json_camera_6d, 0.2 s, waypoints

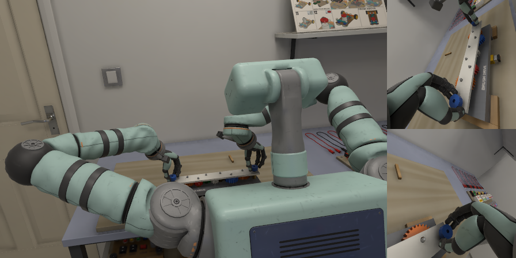R 212 129 909, 6 93 36, 83 -25 51, 26, tips 11 19 104, 21 58 105, 6 58 105. L -73 160 878, 5 94 35, -53 32 -78, 26, tips 14 -22 104, 21 -60 105, 5 -60 105. Base. Camera 1382, -6 -93 -36
{"right": {"position": [0.212, 0.129, 0.909], "rotation": [-0.561, -0.269, 0.783, 0.826, -0.247, 0.507], "gripper": 0.026, "thumb": [0.011, 0.019, 0.104], "index": [0.021, 0.058, 0.105], "middle": [0.006, 0.058, 0.105]}, "left": {"position": [-0.073, 0.160, 0.878], "rotation": [0.845, 0.145, -0.514, -0.531, 0.323, -0.783], "gripper": 0.026, "thumb": [0.014, -0.022, 0.104], "index": [0.021, -0.060, 0.105], "middle": [0.005, -0.060, 0.105]}, "base": [0.000, 0.000, 0.000]}

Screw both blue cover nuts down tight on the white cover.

{"right": {"position": [0.212, 0.129, 0.910], "rotation": [-0.992, 0.009, 0.129, 0.117, -0.361, 0.925], "gripper": 0.029, "thumb": [0.013, 0.018, 0.104], "index": [0.020, 0.060, 0.105], "middle": [0.005, 0.058, 0.105]}, "left": {"position": [-0.071, 0.159, 0.880], "rotation": [0.956, -0.157, 0.249, 0.288, 0.324, -0.901], "gripper": 0.029, "thumb": [0.014, -0.020, 0.104], "index": [0.021, -0.060, 0.105], "middle": [0.005, -0.059, 0.105]}, "base": [0.000, 0.000, 0.001]}
